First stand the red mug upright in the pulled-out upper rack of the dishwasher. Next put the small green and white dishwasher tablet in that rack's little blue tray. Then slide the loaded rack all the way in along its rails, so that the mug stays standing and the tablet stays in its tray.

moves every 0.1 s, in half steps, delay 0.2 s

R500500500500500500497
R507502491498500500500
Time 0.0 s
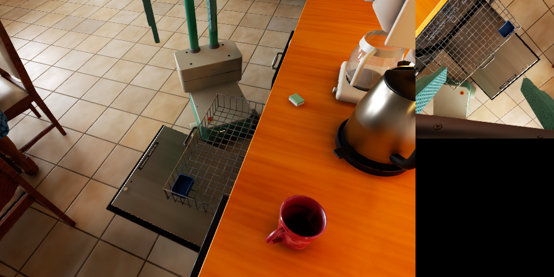C551 R475585404500600500404500474128e555528457

R514506476494500499493
R528510455488498498500
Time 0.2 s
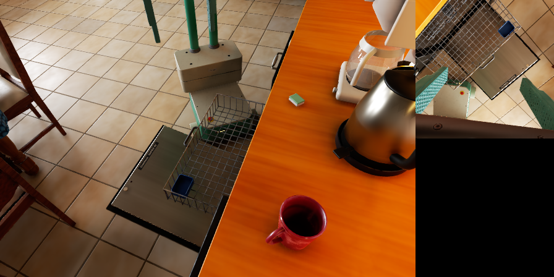C551 R475585403500600500404500474125e555528457

R541514435483498496491
R551518421479498495500
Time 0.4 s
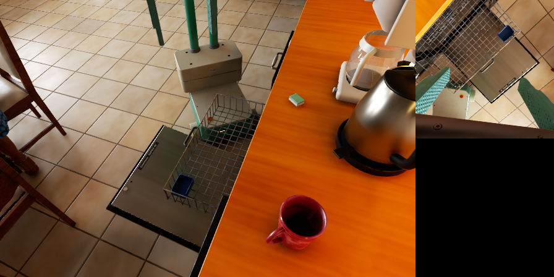C551 R477586400501600496404500473118e555528457

R554520413477498493492
R555520411475498494500
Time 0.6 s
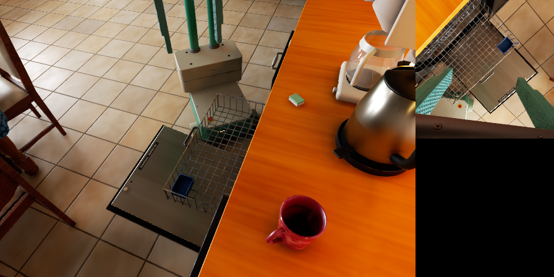C551 R482587392502599490404499473109e557529457

R557520408475498496492
R557518408475498496500
